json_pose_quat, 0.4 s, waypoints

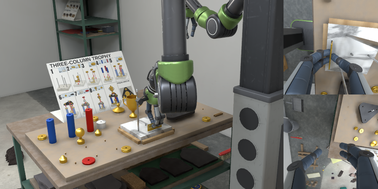R 671 -386 346, 0 0 -100, -25 97 0, 45, tips 0 -31 145, 12 30 146, -12 30 146. L 370 76 79, -1 -1 -100, 100 -1 -1, 0, tips 0 7 145, 12 -7 146, -12 -7 146. Base. Camera -659 840 638, 78 -54 -32, -58 -82 -4
{"right": {"position": [0.671, -0.386, 0.346], "rotation": [0.000, 0.125, -0.992, -0.002], "gripper": 0.045, "thumb": [0.000, -0.031, 0.145], "index": [0.012, 0.030, 0.146], "middle": [-0.012, 0.030, 0.146]}, "left": {"position": [0.370, 0.076, 0.079], "rotation": [0.002, -0.710, -0.704, 0.008], "gripper": 0.000, "thumb": [0.000, 0.007, 0.145], "index": [0.012, -0.007, 0.146], "middle": [-0.012, -0.007, 0.146]}, "base": [0.000, 0.000, 0.000]}

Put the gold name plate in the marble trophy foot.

{"right": {"thumb": [0.000, -0.032, 0.145], "index": [0.012, 0.031, 0.147], "middle": [-0.012, 0.031, 0.147]}, "left": {"position": [0.371, 0.077, 0.071], "rotation": [0.015, -0.709, -0.704, 0.035], "thumb": [0.000, -0.006, 0.138], "index": [0.012, 0.005, 0.140], "middle": [-0.012, 0.005, 0.140]}}
